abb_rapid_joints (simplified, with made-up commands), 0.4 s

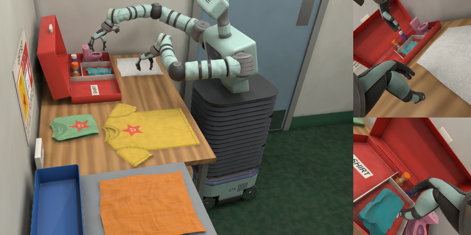R joints 105 75 -80 78 102 -70 53, 699 -335 930, -1 0 -100, 100 -4 -1, 46, tips 13 10 105, 18 68 106, 3 68 105. L joints 101 8 -66 91 79 -108 121, 467 -201 854, -4 -13 -99, -96 26 1, 47, tips 12 -9 105, 18 -69 105, 3 -69 105. Torso joints 121. Base. Camera 985 1469 1671, -34 -77 -55, -93 36 7
T_ROB_R: MoveAbsJ [105.4,74.7,-80.2,78.1,101.9,-69.9,53.3], v10, fine, tool0;
T_ROB_R: g_MoveTo 45.6;
T_ROB_R: Set_thumb [13.0,10.0,104.5];
T_ROB_R: Set_index [17.5,68.1,105.7];
T_ROB_R: Set_middle [2.9,68.3,105.1];
T_ROB_L: MoveAbsJ [101.0,8.3,-65.9,91.2,78.9,-107.8,121.0], v10, fine, tool0;
T_ROB_L: g_MoveTo 47.5;
T_ROB_L: Set_thumb [12.2,-9.3,104.6];
T_ROB_L: Set_index [18.2,-69.5,105.2];
T_ROB_L: Set_middle [3.2,-69.2,105.3];
Set_torso [121.2];
Set_base [0.0,0.0,0.0];

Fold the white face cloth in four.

T_ROB_R: MoveAbsJ [105.4,74.7,-80.2,78.1,101.9,-70.0,53.3], v10, fine, tool0;
T_ROB_R: g_MoveTo 45.9;
T_ROB_R: Set_thumb [13.1,9.7,104.5];
T_ROB_R: Set_index [17.5,68.3,105.7];
T_ROB_R: Set_middle [3.0,68.4,105.1];
T_ROB_L: MoveAbsJ [104.5,-2.1,-69.9,75.8,73.9,-98.1,117.0], v200, fine, tool0;
T_ROB_L: Set_thumb [12.3,-9.0,104.6];
T_ROB_L: Set_index [18.1,-68.9,105.2];
T_ROB_L: Set_middle [3.2,-69.4,105.3];
